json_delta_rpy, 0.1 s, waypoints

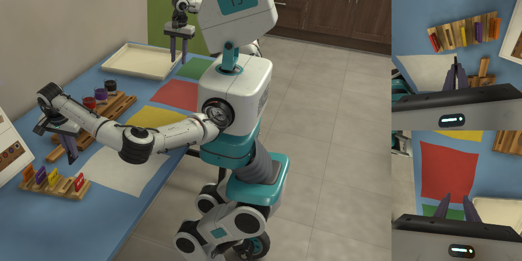R 397 -317 148, 1 0 -100, 100 1 1, 40. L 466 419 96, 2 -25 -97, 100 8 0, 7. Base. Camera -295 1360 961, 28 -79 -55, -93 -36 4

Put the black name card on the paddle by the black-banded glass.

{"right": {"position": {"x": 0.6, "y": 0.2, "z": 0.5}}, "left": {"position": {"x": 24.0, "y": -105.2, "z": 4.0}, "rotation": {"roll": -0.2, "pitch": -0.1, "yaw": -4.3}, "grip": 0.00}, "base": {"forward": -0.3, "left": 0.0, "turn_left": 0.0}}
